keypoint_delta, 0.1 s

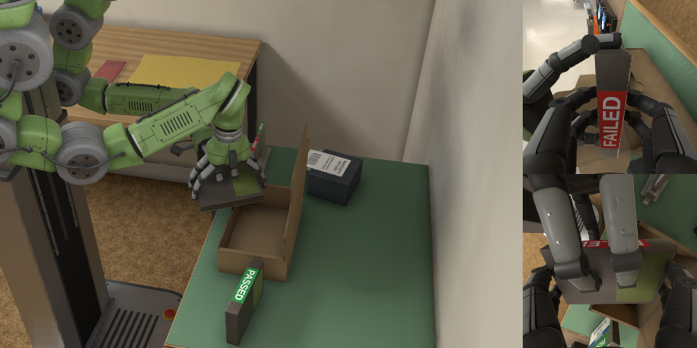R -69 836 1003, -3 100 8, 96 1 29, 126, tips 18 -80 142, 18 79 143, -18 78 143, -18 -80 143. L -73 835 1017, 42 28 -86, -8 96 27, 19, tips 18 19 146, 18 -17 146, -18 -17 146, -18 19 146. Base. Camera 978, 1 63 78, 100 -1 0

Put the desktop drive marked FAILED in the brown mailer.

R490497500502501500502498499t500528507i500457508m500457508r500545509 L490497500503484496500512504t500472486i500535480m500535480r500463479 B456495499
